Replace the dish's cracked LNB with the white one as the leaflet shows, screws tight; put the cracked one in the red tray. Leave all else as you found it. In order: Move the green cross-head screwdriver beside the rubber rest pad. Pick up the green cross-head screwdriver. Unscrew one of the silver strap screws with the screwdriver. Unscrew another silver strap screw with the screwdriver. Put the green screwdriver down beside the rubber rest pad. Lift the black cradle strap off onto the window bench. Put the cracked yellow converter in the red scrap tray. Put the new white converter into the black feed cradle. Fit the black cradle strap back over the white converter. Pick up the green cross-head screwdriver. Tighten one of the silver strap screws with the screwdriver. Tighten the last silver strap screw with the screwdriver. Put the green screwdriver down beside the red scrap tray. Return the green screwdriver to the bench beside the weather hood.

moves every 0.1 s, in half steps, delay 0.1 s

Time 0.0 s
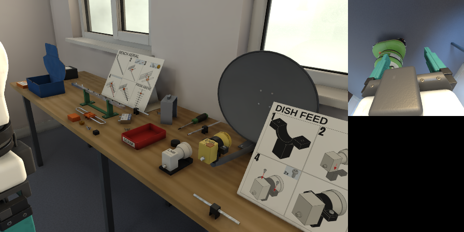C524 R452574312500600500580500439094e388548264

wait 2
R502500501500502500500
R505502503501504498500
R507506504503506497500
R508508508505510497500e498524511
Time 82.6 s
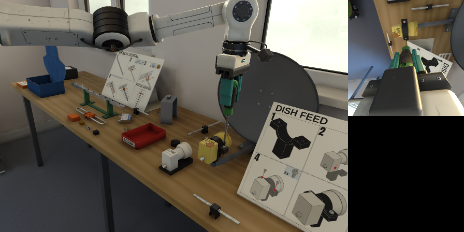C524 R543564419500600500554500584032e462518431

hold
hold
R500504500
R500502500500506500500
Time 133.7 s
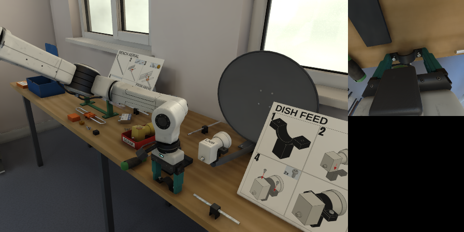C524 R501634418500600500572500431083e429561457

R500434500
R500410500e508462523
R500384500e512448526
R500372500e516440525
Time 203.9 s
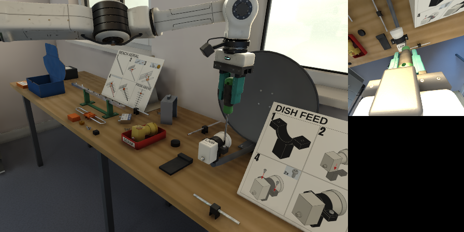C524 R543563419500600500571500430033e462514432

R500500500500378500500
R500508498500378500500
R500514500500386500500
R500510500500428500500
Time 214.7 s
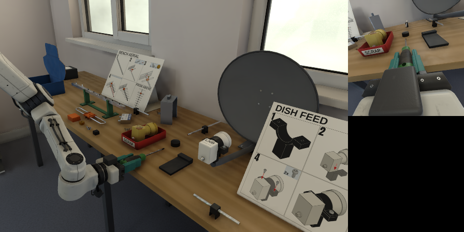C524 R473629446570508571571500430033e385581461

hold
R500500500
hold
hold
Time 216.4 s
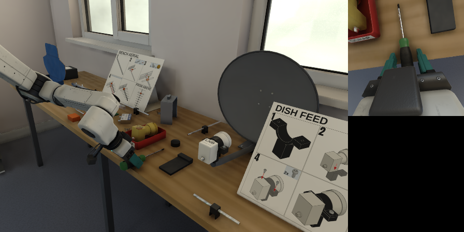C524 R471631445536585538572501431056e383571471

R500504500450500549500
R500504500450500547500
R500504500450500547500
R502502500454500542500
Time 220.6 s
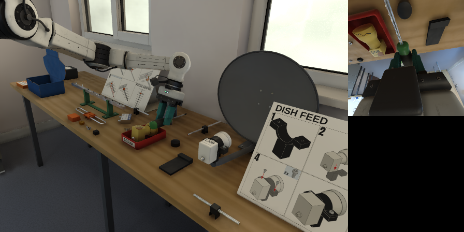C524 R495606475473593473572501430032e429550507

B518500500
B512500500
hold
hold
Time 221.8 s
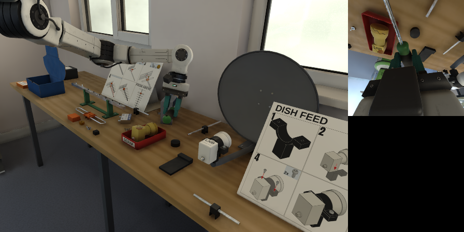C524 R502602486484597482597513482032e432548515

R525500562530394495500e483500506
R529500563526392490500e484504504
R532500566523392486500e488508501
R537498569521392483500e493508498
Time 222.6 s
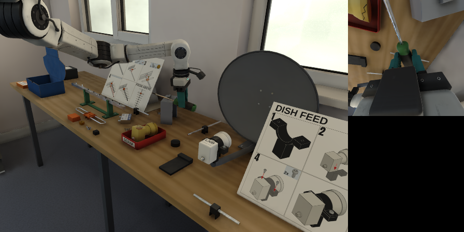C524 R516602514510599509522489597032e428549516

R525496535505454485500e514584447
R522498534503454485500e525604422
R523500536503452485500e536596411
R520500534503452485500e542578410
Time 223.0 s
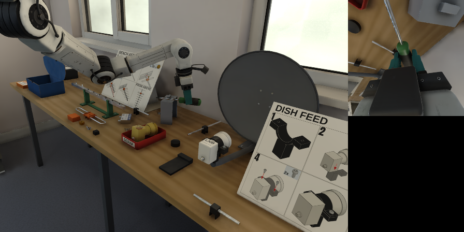C524 R522601522517597515485488598032e431564506

R518500531500456484500e545564413
R517502527500458484500e546550415
R513506521501460485500e546540417
R512508516501464485500e546532415
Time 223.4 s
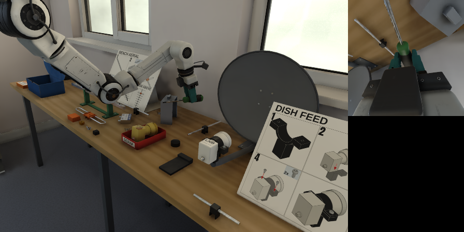C524 R526602529523595521453492588032e440577488

R511520514499468486500e542526418
R511534514499470488500e538518425
R519556518500478492500e532508445
R526572525501486494500e527496469
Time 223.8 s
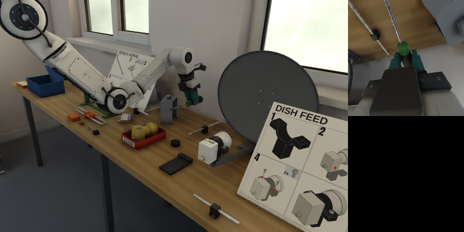C524 R528607533526593525433499574032e449583472

R532586531e523488492
R534588531500498498500
R530576524
R523556517
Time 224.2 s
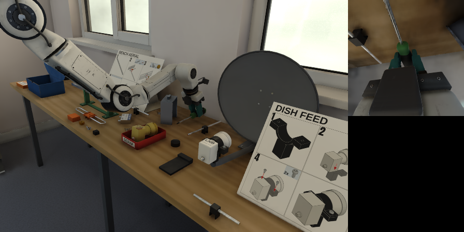C524 R533624539526593526429500571032e454580469

R514534509
R507516504502502500523
R502506501
hold
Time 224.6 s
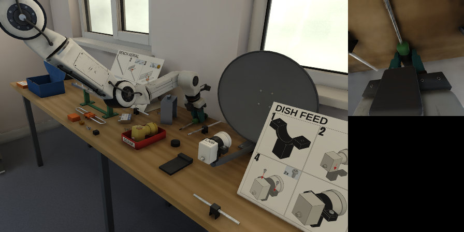C524 R537632541527593526429500571032e456577472

hold
hold
hold
hold
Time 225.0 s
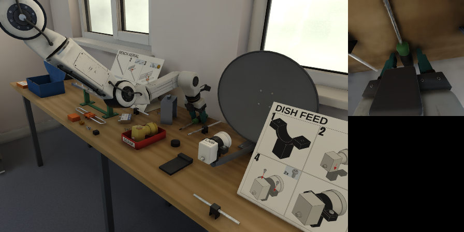C524 R537633541527593527430500571055e456577472

hold
R492476494
R484450485500500500538
R478426476
R474414469
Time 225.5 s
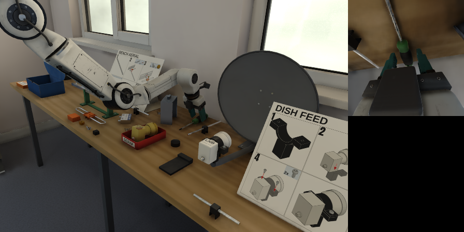C524 R535627540527593527430500571055e455579470

R471412466e499514471
R470420468e509508467
R477440475e515502470
R484460483e515498476
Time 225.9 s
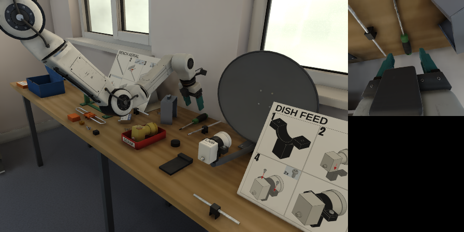C524 R529610533527592527430500571074e454583464

R492480492e511498487
hold
hold
hold
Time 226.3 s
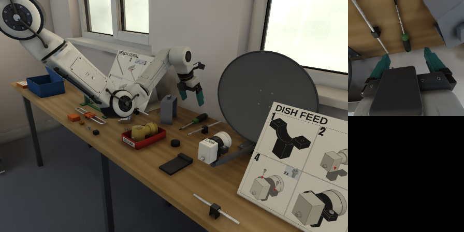C524 R527605531527593527430500571093e456583461

hold
hold
hold
hold
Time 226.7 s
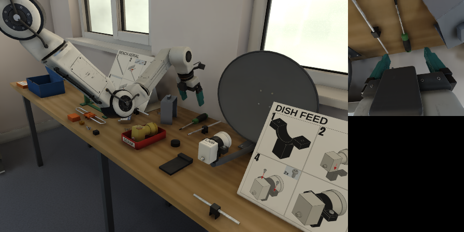C524 R527605531526593526430500571093e456583461

hold
hold
hold
hold
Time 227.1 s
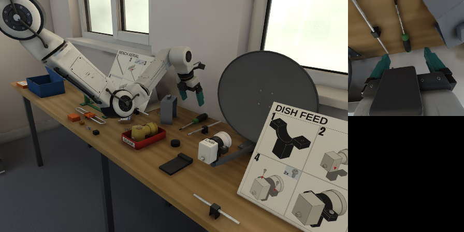C524 R527605531526593526430500571093e456583461

done
